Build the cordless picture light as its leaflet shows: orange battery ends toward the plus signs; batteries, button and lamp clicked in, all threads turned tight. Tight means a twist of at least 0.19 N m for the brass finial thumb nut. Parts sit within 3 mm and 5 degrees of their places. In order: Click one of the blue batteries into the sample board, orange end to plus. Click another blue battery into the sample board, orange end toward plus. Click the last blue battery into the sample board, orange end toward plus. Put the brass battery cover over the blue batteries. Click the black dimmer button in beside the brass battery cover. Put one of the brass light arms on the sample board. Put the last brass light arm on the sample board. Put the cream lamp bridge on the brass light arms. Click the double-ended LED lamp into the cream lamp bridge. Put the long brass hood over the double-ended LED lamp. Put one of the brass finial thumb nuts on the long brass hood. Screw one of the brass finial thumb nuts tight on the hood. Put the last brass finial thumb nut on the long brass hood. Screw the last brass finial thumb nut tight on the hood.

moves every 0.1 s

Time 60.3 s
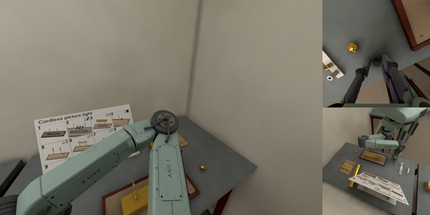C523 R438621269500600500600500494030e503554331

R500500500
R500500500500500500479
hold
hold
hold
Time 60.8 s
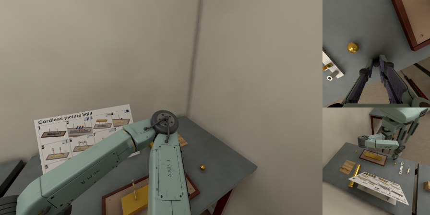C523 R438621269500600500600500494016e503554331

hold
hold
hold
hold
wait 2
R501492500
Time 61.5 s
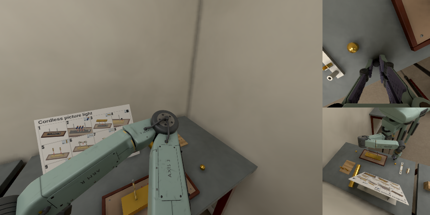C523 R438621269500600500600500494016e503554331

R503484502500501500500e507497499
R513478506500505500500e521496498
R525476512500509500500e538498497
R539472518500513500500e558500492
R548468522500517500500e571503486
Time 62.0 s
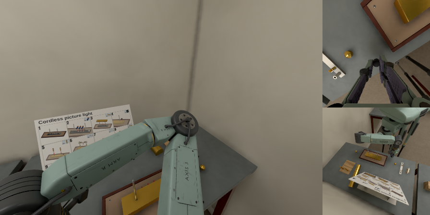C523 R450609275499600500598501480016e519553329

R553467524500519499500e576507480
R554468525500519499500e573511473
R554472525500519498500e569516470
R555475525500520498500e571512459
R557481526499520499500e570509445
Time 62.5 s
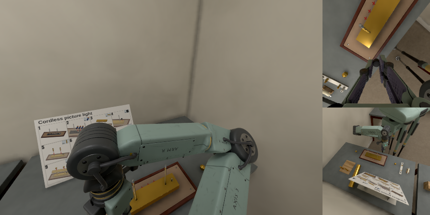C523 R477594288499600500586501448016e556559315

R557488526500520499500e568504432
R559498527500521499500e563499416
R559507527500522499500e553492404
R559514527500521499500e538486401
R557519527501520499500e523492417
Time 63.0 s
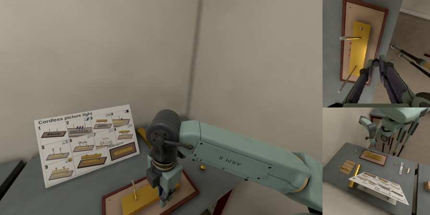C523 R507596301500600499561499421016e586559273

R547520529501518499500e510493443
R534517533501514499500e502490470
R515511539501509499500
R497506542501505499500
R488507537e491497539
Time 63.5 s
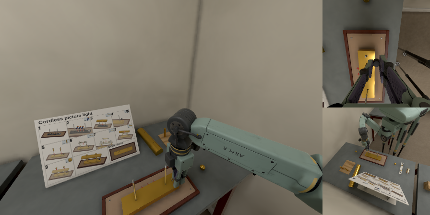C523 R516602319500600499545499411016e587554262

R487510529e494505534
R491513517e498509521
R496512507
R499508501
hold
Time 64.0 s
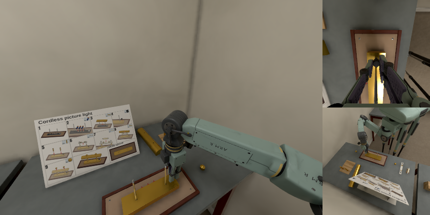C523 R513607325500600500545500411016e586556272

hold
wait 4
R499502501
R499503501
R499505500
R500506500
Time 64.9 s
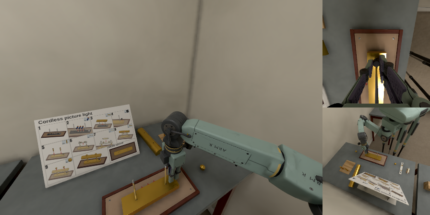C523 R513609325500600500545500411016e586557273

R500506500
R500506500
R500505500
R500505500
R500504500
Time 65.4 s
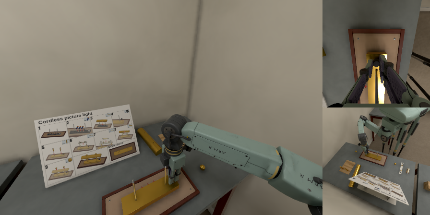C523 R513611325500600500545500411016e586558273

hold
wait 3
R500503500
R500506500
R500507500
R499508500
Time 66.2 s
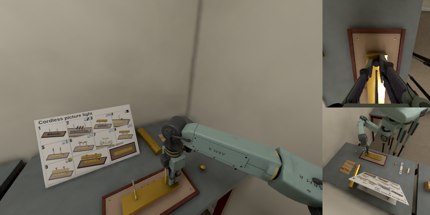C523 R513613325500600500545500411016e586559273

R499511500
R499513500
hold
hold
hold
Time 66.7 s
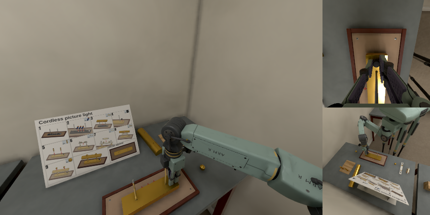C523 R513613326501600500545500411016e586559273

hold
hold
R500505500500500500500
R500501500500500500512
R500500500
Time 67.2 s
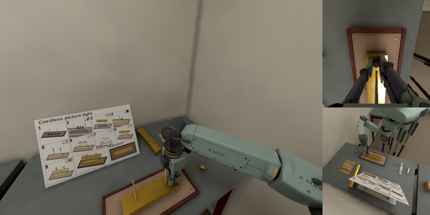C523 R513613325501600500545500411016e586559273

hold
R500499500
R500498500
R500492500
R500484502
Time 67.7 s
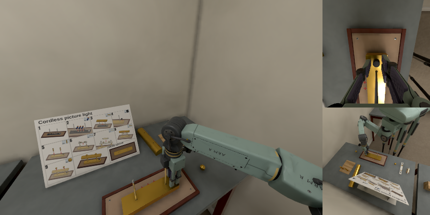C523 R513612325501600500545500411027e586558272

R499477511
R499474522500500500497
R498478538e487492527
R497485552e483496537
R496491559
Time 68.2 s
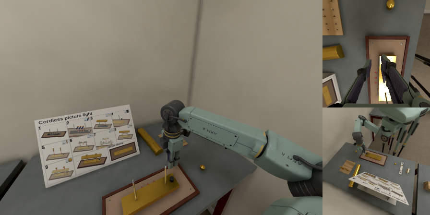C523 R512601340500600500545500411024e581554282

R496491564
R496490563
R497490563
R497491563501500500500
R497490565
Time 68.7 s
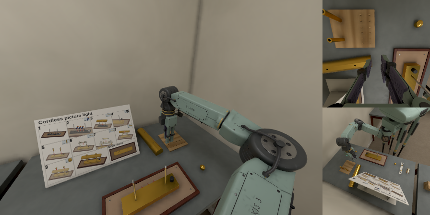C523 R510596372500600499545499411024e566552303

R496490563
R496491558
R497493552
R498497544
R499507531
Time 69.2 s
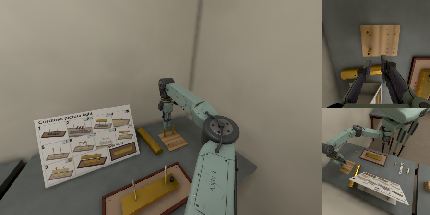C523 R508592400500600499545499411024e544553320

R499516519
R500518510
R500513504501500500500
R500506500
hold
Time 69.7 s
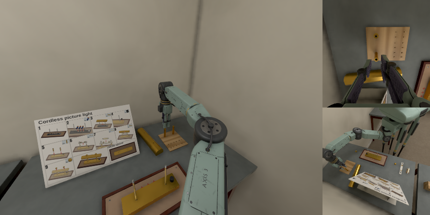C523 R508598405500600500545500411024e541556323

hold
hold
hold
R500507500
R500514500
R500521500
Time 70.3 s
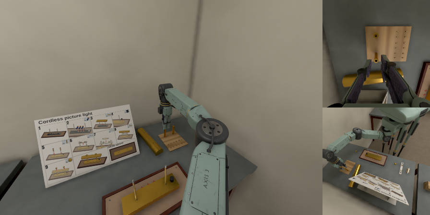C523 R508602405500600500545500411024e542557323

R500524500
R499523500
R499518500
R500512500
R501508500
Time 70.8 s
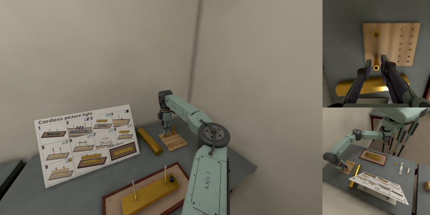C523 R508611405500600500545500411024e545562323

hold
hold
hold
R500500500500500500482
hold
hold
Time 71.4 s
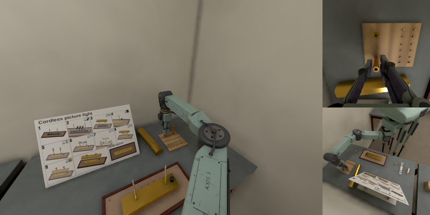C523 R508612405500600500545500411017e545562323

hold
hold
hold
hold
hold
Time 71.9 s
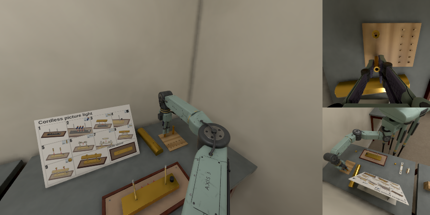C523 R508612405500600500545500411011e545562323

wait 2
R500493500
R500484499
R499475497
R499471492
R498467477e512485488
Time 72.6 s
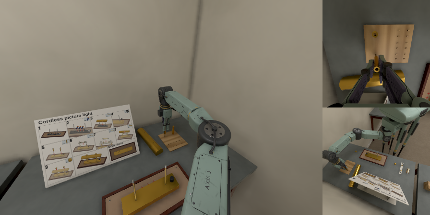C523 R508603404500600500545500411011e544558322

R498465460
R498464449
R498463444
R497464440
R496468439
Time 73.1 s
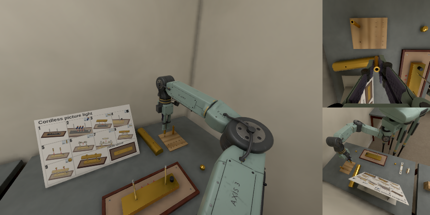C523 R507585379500600502545501411011e558547307

R496473437
R496477435e522488466
R496482432
R497488433
R497493437
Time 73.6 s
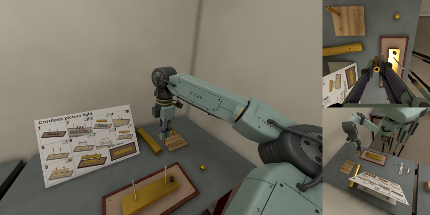C523 R505574345500600502545501411011e570540288

R497496442
R497499451e512501476
R498500462e509503483
R498501473
R499501484
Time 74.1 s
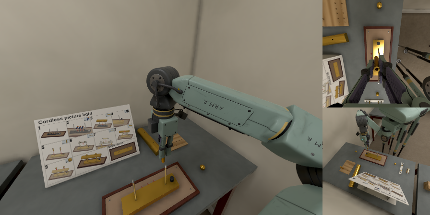C523 R504573322500600501545501411011e576540276

R499501493
R500500498
hold
hold
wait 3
R505503503499500499500
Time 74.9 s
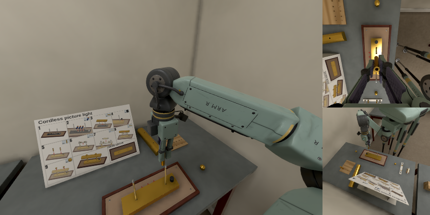C523 R504573320500600500545500411011e577540275

R509506505
R508508504499500499500
R503508502
R500507500
R500506500
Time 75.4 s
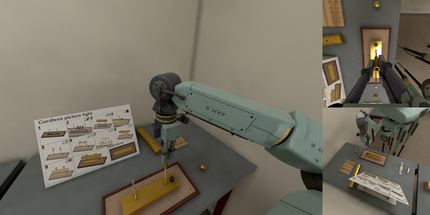C523 R506577322502600499545498411011e578542275

hold
R500501500
hold
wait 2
R500507500
R500515500
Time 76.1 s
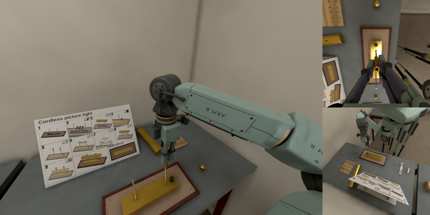C523 R506578322501600499545498411011e578542275

R500525500
R500530500
R500534500e508516502
R500533500e507516503
R500532500e506515503
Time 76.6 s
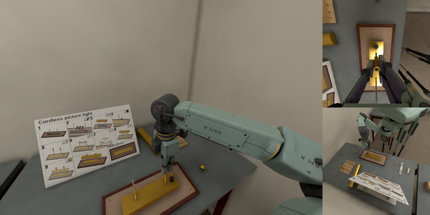C523 R506594322501600499545498411011e581549276

R500528500
R500522500
R500516500
R500510500
R500506500
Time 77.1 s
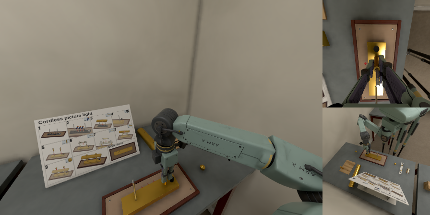C523 R506605322501600499545498411011e583553277

R500503500
hold
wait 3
R500501500
R500500500500500500516
hold
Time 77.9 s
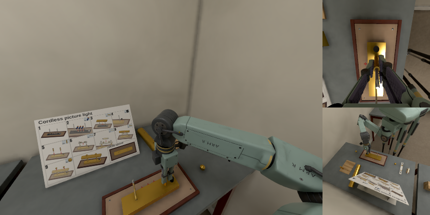C523 R506605322501600499545498411012e583553277

hold
hold
hold
hold
R500499500
R500492500
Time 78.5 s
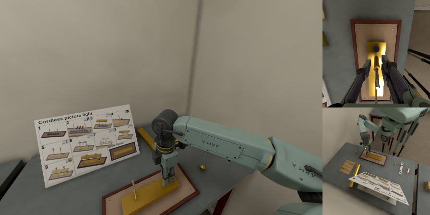C523 R506605322501600499545498411027e583553277

R500483500
R500469500
R500456500
R500448502e491481500
R500445505e488480503
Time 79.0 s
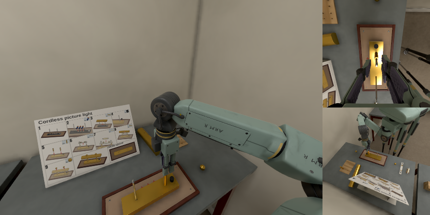C523 R506587322501600499545499411027e580546276

R499451513e486480508
R499460522e484482513
R498477535e484489521
R498495546
R498512554
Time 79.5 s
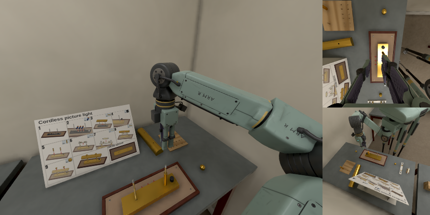C523 R505571335501600498545498411027e572539284

R498522558501500500500
R498529557
R498532556
R498534555e485520534
R498535554
